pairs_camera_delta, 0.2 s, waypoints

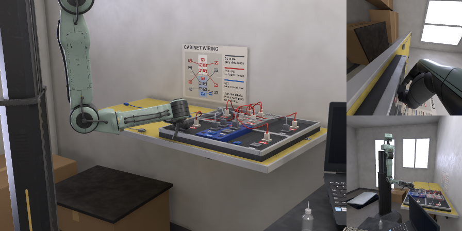R 44 40 1813, 53 32 79, -76 -24 61, 7, tips 17 38 148, 21 74 150, 9 54 76, -13 51 67. Base. Camera 531, -2 -97 -24

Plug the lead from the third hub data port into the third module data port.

position x=+0 y=+4 z=+3 rotation rx=-1.5 ry=+0.1 rz=-0.5 grip=-7 thumb thumb_x=+9 thumb_y=+38 thumb_z=-17 index index_x=+8 index_y=-39 index_z=-19 middle middle_x=+0 middle_y=-1 middle_z=+1 ring ring_x=+0 ring_y=+0 ring_z=+0 | base forward=+0 left=+0 turn_left=+0.0
